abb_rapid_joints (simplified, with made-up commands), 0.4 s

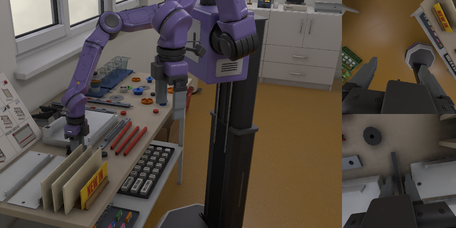R joints 90 -1 36 61 109 52 74, 544 -56 781, 0 0 -100, 63 77 0, 27. L joints 164 -5 -37 114 35 -67 -26, 392 437 1145, 0 0 -100, 0 -100 0, 94. Torso joints 825. Base. Camera 759 1236 1521, -38 -83 -41, -91 41 3
T_ROB_R: MoveAbsJ [89.7,-1.3,36.0,60.8,109.4,52.3,73.7], v10, fine, tool0;
T_ROB_R: g_MoveTo 27.5;
T_ROB_L: MoveAbsJ [163.9,-5.2,-36.8,114.1,34.6,-66.8,-25.8], v10, fine, tool0;
T_ROB_L: g_MoveTo 94.0;
Set_torso [825.1];
Set_base [0.0,0.0,0.0];

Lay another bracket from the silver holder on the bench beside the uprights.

T_ROB_R: MoveAbsJ [93.8,0.0,36.5,65.1,109.4,53.2,74.6], v50, fine, tool0;
T_ROB_R: g_MoveTo 27.3;
T_ROB_L: MoveAbsJ [164.0,-5.3,-36.8,114.2,34.6,-66.8,-25.8], v10, fine, tool0;
Set_base [0.1,0.0,0.0];
